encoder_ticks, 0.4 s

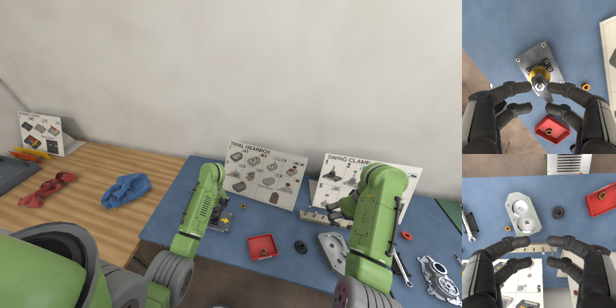R joints 15 -14 86 45 112 158 6, 486 -307 230, 0 0 -100, 0 100 0, 22, tips 18 -19 131, 18 19 130, -18 19 130, -18 -19 131. L joints -3 -21 70 58 128 136 -79, 475 180 127, 0 0 -100, 87 -50 0, 21, tips 18 18 131, 18 -18 131, -18 -18 131, -18 18 131. Torso joints 827. Base. Camera 114 20 830, 72 18 -67, 24 -97 0
2220,1883,3022,2562,3318,3841,2122,22,18,-19,131,18,19,130,-18,19,130,-18,-19,131,2019,1810,2847,2706,3508,3601,1152,21,18,18,131,18,-18,131,-18,-18,131,-18,18,131,827,0,0,2048

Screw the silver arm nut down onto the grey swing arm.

2220,1883,3022,2562,3318,3841,2122,22,18,-20,131,18,19,130,-18,19,130,-18,-19,130,2021,1904,2720,2771,3467,3663,1704,21,18,19,131,18,-18,131,-18,-18,130,-18,17,130,827,0,0,2048
